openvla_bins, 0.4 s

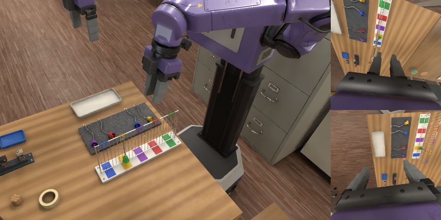R -255 -255 829, -5 70 71, 66 56 -50, 94. L -31 -42 700, -23 77 59, 61 59 -53, 27. Camera 806, 5 -70 -71

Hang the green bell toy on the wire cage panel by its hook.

128 128 128 128 128 128 255 75 162 159 108 115 154 74
